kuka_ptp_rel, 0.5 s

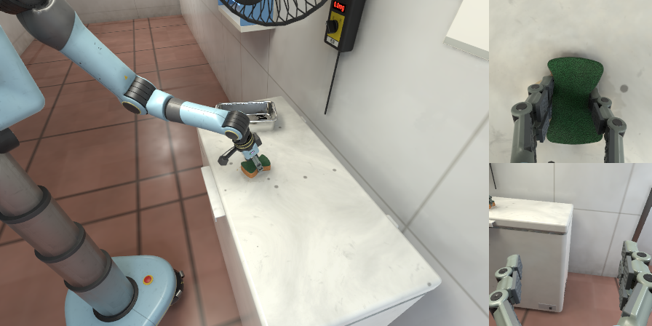R joints -8 36 74 -44 61 -119, 437 -336 990, 64 76 -7, 76 -63 11, 104. L joints 13 23 73 3 -77 51, 462 507 868, 14 35 -93, 82 -56 -10, 39. Torso joints 622. Camera 743 -111 1514, -34 64 -69, 89 46 -2

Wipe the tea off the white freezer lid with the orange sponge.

R: PTP_REL {A1 0.12, A2 0.04, A3 -0.24, A4 0.03, A5 0.14, A6 0.02}
L: PTP_REL {A1 4.91, A2 1.31, A3 -7.87, A4 3.39, A5 5.11, A6 -3.22}
L: GRIP(36.6)
